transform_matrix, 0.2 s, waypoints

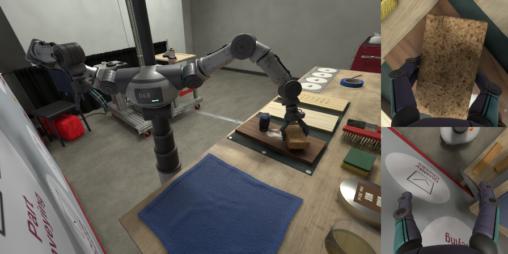R 235 -175 210, 0 0 -100, 0 100 0, 83, tips 0 -50 96, 8 49 97, -8 49 97. L 267 546 49, 43 12 -89, -4 -99 -15, 58, tips 0 39 96, 8 -29 97, -8 -30 97. Camera 796 189 456, -84 -4 -54, 0 100 -8
right matrix: -1.000 -0.001 0.002 0.235 -0.001 1.000 0.000 -0.175 -0.002 0.000 -1.000 0.210; gripper: 0.083; thumb: 0.000 -0.050 0.096; index: 0.008 0.049 0.097; middle: -0.008 0.049 0.097
left matrix: 0.902 -0.036 0.431 0.267 -0.099 -0.987 0.124 0.546 0.421 -0.154 -0.894 0.049; gripper: 0.058; thumb: 0.000 0.039 0.096; index: 0.008 -0.029 0.097; middle: -0.008 -0.030 0.097

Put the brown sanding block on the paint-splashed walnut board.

left matrix: 0.906 -0.014 0.422 0.259 -0.077 -0.988 0.132 0.549 0.415 -0.152 -0.897 0.035; gripper: 0.043; thumb: 0.000 0.019 0.095; index: 0.008 -0.015 0.095; middle: -0.008 -0.016 0.095
